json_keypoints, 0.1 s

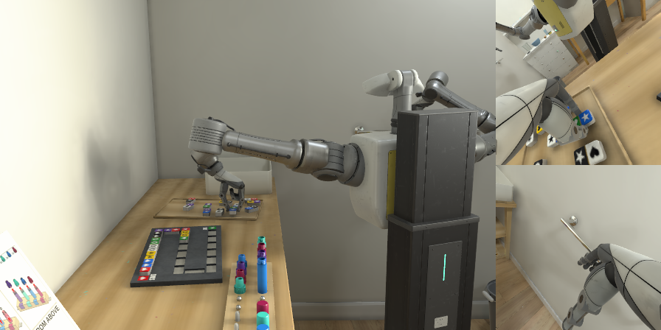R 547 -423 1061, 0 0 -100, 100 0 0, 104, tips 9 -10 133, 25 112 135, 7 113 135, -11 113 131. L 417 457 833, 0 0 -100, 37 93 0, 10, tips 15 -31 134, 16 -68 135, 7 -47 74, -11 -44 66. Base. Camera -1227 911 1349, 93 -29 -20, -30 -95 -2
{"right": {"points": [547.5, -423.1, 1181.0, 485.4, -423.0, 1061.2, 609.1, -423.0, 1060.9], "thumb": [8.8, -10.0, 133.1], "index": [24.9, 112.2, 134.9], "middle": [6.5, 112.7, 135.3], "ring": [-11.4, 113.1, 131.3]}, "left": {"points": [416.8, 457.5, 953.1, 422.2, 471.3, 833.1, 411.3, 443.5, 833.1], "thumb": [15.4, -31.4, 133.9], "index": [16.4, -67.9, 135.3], "middle": [7.1, -47.0, 74.3], "ring": [-10.6, -43.6, 65.8]}, "base": [0.0, 0.0, 0.000]}

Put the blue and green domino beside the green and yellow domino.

{"right": {"points": [547.2, -423.3, 1181.1, 485.1, -423.2, 1061.2, 608.8, -423.2, 1061.0]}, "left": {"points": [417.4, 468.7, 972.3, 421.2, 477.7, 852.3, 413.3, 459.4, 852.4], "thumb": [16.4, -47.2, 129.1], "index": [18.7, -53.0, 130.4], "middle": [7.1, -47.0, 71.3], "ring": [-10.6, -44.6, 62.8]}}
